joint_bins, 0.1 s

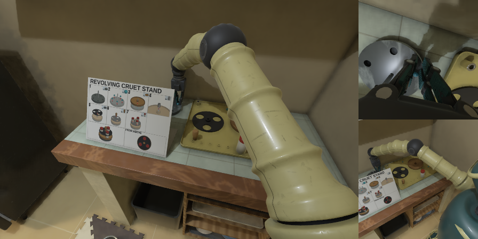R joints 115 -5 5 54 -3 -61 30, 990 -116 39, 0 0 -100, -38 -93 0, 15. Torso joints 598. Base. Camera 135 -11 597, 76 -10 -64, -12 -99 0

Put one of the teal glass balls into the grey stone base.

128 128 128 128 128 128 128 65 128 128 128 128
